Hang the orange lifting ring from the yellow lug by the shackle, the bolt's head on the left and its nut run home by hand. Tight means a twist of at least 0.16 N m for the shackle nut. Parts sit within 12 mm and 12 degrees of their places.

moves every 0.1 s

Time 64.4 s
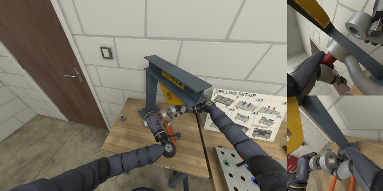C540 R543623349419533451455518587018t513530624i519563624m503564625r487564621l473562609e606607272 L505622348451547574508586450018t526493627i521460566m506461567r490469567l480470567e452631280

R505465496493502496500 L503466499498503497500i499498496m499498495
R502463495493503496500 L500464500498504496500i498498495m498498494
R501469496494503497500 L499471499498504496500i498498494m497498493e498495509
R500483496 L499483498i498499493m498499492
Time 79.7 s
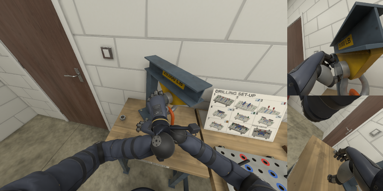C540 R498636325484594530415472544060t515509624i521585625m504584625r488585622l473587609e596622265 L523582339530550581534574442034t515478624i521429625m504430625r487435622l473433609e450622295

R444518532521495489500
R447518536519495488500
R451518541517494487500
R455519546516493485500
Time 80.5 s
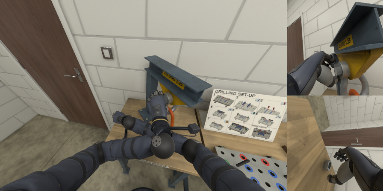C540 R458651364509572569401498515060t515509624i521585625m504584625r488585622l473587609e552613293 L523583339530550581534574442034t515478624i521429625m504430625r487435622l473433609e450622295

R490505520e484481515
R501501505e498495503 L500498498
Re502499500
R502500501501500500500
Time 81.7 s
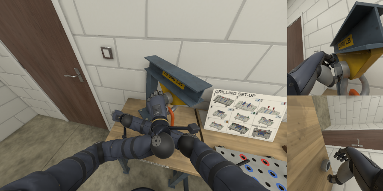C540 R457652367510570571401500514060t515509624i521585625m504584625r488585622l473587609e548608296 L523583339531550581534574442034t515478624i521429625m504430625r487435622l473433609e450622295

R500506502t500504500i500497500m500498500r500498500l500496500e498497502
R500513505t500506500i500494500m500495500r500495500l500494500e496497502 Lt507460485
R501516507l500494500
R501515505t500505500i500495500m500495500r500495500l500494500
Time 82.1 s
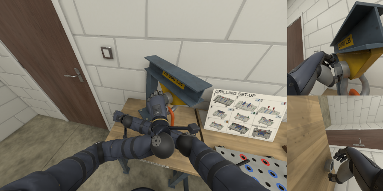C540 R458657369510570571401500514050t515514624i521579625m504580625r488581622l473581609e546608297 L523583339531550581534574441034t516478624i521429625m504430625r487435622l473433609e450622295

R501511504t500504500i500495500m500496500r500495500l500494500 L500498498500500499500
R500507502m500496500r500495500l500494500
R500504501t500503500i500496500m500496500r500495500l500494500
Rt500503500i500496500m500496500r500494500l500494500
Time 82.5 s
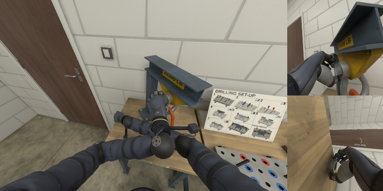C540 R458660371510570571401500514042t515518624i521575625m504575625r488575622l473573609e545608296 L523583339531550581534574442034t515479624i522429625m504430625r487435622l473433609e450622295

Rt500504500i500496500m500496500r500494500l500495500
Rt500504500i500501500m500496500r500494500l500495500
Rt500499500m500496500r500494500l500495500
Rt501506499i500497500m500499500r500499500l500501500
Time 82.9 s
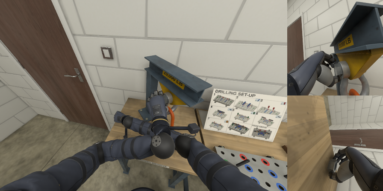C540 R458660371510570571401500514040t515519624i521575625m504572625r488567622l473567609e545608296 L523583339531550581534574442034t515479624i522429625m504430625r487435622l473433609e450622295

Rt502522495i499488498m500495498
Rt504537488i499480495m500492497
R500498499t504539485i499479494m500489496
R500496499t504538485i499477493m500487496r500498500l500499500
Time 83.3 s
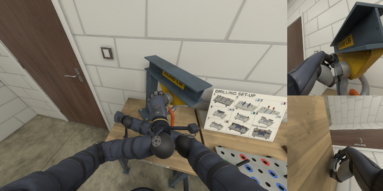C540 R458660370510570571401500514035t515523624i521573625m504573625r488569622l473570609e545608296 L523583339531550581534574442034t515479624i522429625m504430625r487435622l473433609e450622295

R500490500m500486496
R501484498500501501500t503537486
R505479492501502503500m501486496l500499500
R511477484501504506500
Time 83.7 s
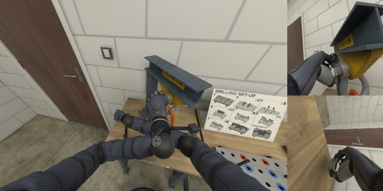C540 R459653368510570571401497516035t515523624i520573625m504573625r488567622l472569609e548608296 L523583339531550581534574442034t515479624i522429625m504430625r487435622l473433609e450622294

R520479470501508510500
R529483459502512515500
R537487450502514518500
R541488447502515519500
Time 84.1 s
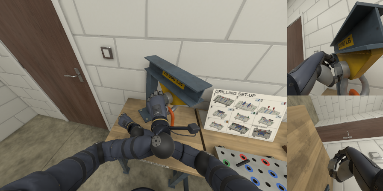C540 R472646351505570571409475532035t515523624i520573625m504573625r488567622l472569609e564622283 L523583339531550581534574442034t515479624i522429625m504430625r487435622l473433609e450622294

R544487449498515517500e539529446
R547486454492513513500
R552485461484510509500
R556485466477507505500
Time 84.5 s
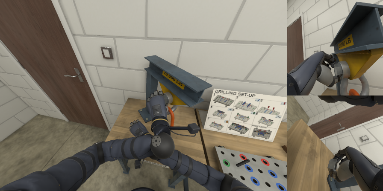C540 R493641332503581558422466552035t515523624i520573625m504573625r488567622l472569609e581629265 L523583339531550581534574442034t515479624i522429625m504430625r487435622l473433609e450622295

R558484470473505503500
R559484471472504502500e549473500
R559484470471503501500
R559484471471503502500
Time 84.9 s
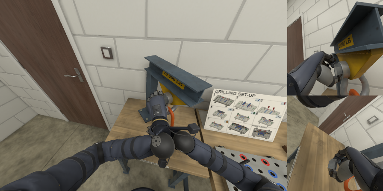C540 R518635318502598521426488566035t515523624i520573625m504573625r488567622l472569609e602619262 L523583339531550581534574442034t515479624i522429625m504430625r487435622l473433609e450622294

R559482477474503504500
R557479484478503507500
R554473497486502512500
R551467511494502517500
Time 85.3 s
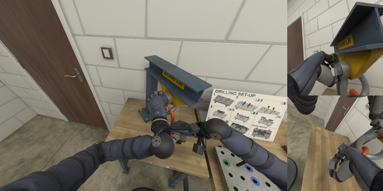C540 R541625313489599496429495570035t515523624i520573625m504573625r488567622l472569609e622602253 L523583339531550581534574442034t515479624i522429625m504430625r487435622l473433609e450622294

R548461523501503522500 Lt506460484i498523493
R546458530506504525500e520471466
R546458534509504526500e510486474
R544459535509503526500
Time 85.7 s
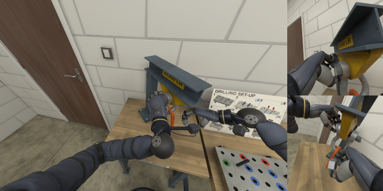C540 R559607326455589506439465571035t515523624i520573625m504573625r488567622l472569609e631589239 L523583339531550581534574442034t515478624i520429625m504430625r487435622l473433609e449622295

R537461539509503525500t502537485
R528463544509502525500
R516466549508500525500
R506469551508499524500
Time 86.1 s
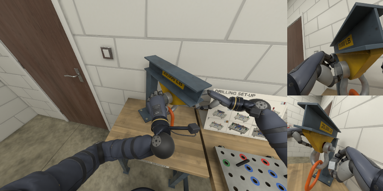C540 R569591346426565516459437566035t512523624i520573625m504573625r488567622l472569609e624601247 L523582339531550581534574442034t515478624i520429625m504430625r487435622l473433609e449622295

R498474545507499520500
R493479534506499515500
R487486518504500510500t506537486i500477494m500485495
R484493504502500505500
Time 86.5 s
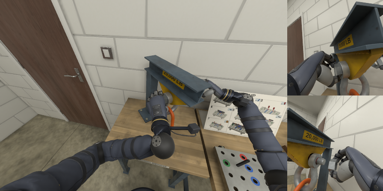C540 R565583358414547519472425560035t513523624i521573625m504573625r488567622l472569609e613608263 L523583339531550581534574442034t515478624i520429625m504430625r487435622l473433609e450622294

R489497498
hold
R499500499500501500500
R500500499
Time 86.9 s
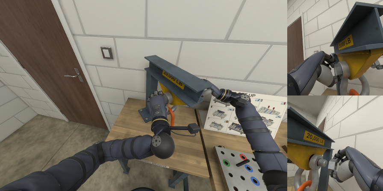C540 R563583358414547520473425560035t513523624i521573625m504573625r488567622l472569609e612609263 L523583339531550581534574442034t515478624i520429625m504430625r487435622l473433609e450622295

hold
R499499498501500501500t505534487i499479494m501486495
R494500497502499503500t505529491i500482496m501488496
R490500496503498505500t504525493i500484497m500489497e493507499
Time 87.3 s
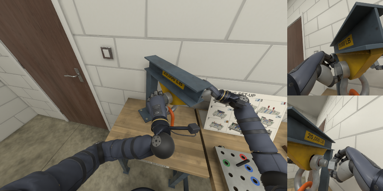C540 R562583358413544520474423558035t514523624i522573625m504573625r488567622l472569609e611610263 L523583339531550581534574442034t515478624i520429625m504430625r487435622l473433609e450622295

R489499496503499504500t503522494i500486497m500490497
R490500495502499503500t503521495i499487497m500491497 Lt505461484
R491500495t503520495i499488497
R492499495t503519496m500492498
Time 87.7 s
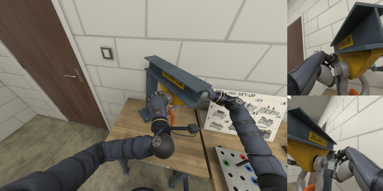C540 R558583356411540520477420556036t514521624i521572625m504572625r488567622l472569609e609613262 L523583339531550581534574442034t515478624i520429625m504430625r487435622l473433609e449622294

R492498495i500490498m500493498
R492499495t502519496
R493499496t502519496m500494498
R494499496499500500500t502518496
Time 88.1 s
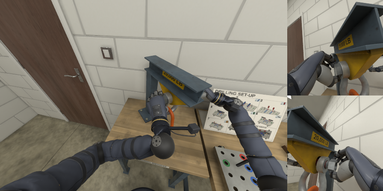C540 R555583355411540520477421556036t513521624i522572625m504572625r488567622l472569609e609614261 L523583339531550581534574442034t514478624i520429626m504430625r487435622l473433609e449622294

R496499498495500498500i499491498
R496499499490500495500t504517496
R496498499486499493500
R496498499484499492500
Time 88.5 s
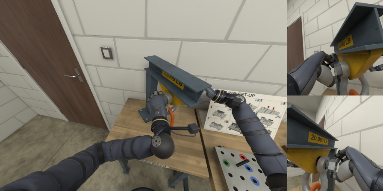C540 R554583355414549513471432568036t513522624i521572625m503573625r488567622l472569609e613608261 L523583339531550581534574442034t514478624i520429626m504430625r487435622l473433609e449622294

R497498500485500492500
R498499500487500493500
R500499501492500496500
R502500501
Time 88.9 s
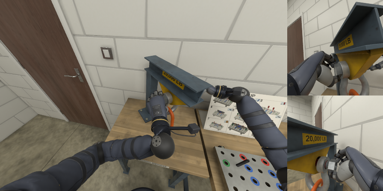C540 R555583355418557505467445577036t514521624i521572625m504572625r488567622l472569609e618600264 L523583339531550581534574442034t514478624i520428626m504430625r487435622l473433609e450622294

R503500501499500499500
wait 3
Rt501508498i500495499m500496499
Rt499500500i500499500m500499500
Rt500499500i500502500m500502500r500502500l500502500
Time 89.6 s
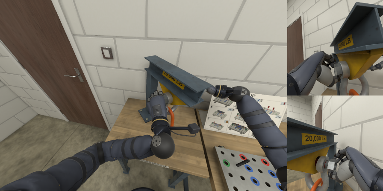C540 R555583356418557504466446577038t515520624i522573625m504573625r488567622l472569609e619600265 L523583339531550581534574442034t514478624i520428626m504430625r487435622l473433609e450622295

Rt500498500i500503500m500503500r500503500l500503500
Rt500497500i500504500m500504500r500505500l500505500
Rt500491500i500507500m500508500r500512500l500512500
Rt500485500i500515500m500515500r500516500l500520500
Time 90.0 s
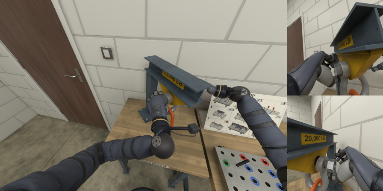C540 R556583356418557504466446577050t515514624i522579626m504580625r488576622l472578609e618600265 L523583339531550581534574442034t514478624i520428626m504430625r487435622l473433609e449622294

Rt500482500i499517500m500517500r500521500l500520498
Rt500487500r500516500
Rr500510499l500505498
hold
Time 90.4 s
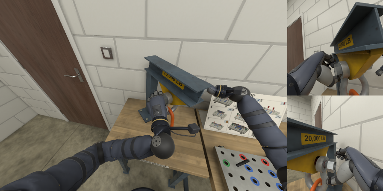C540 R556583356418557504466446577080t514499624i521594626m504594625r488594622l472593608e618600265 L523583339531550581534574442034t514478624i520429626m504430625r487435622l473433609e449622294

hold
R499500500497500502500
R499501504492499506500
R499501507489498509500
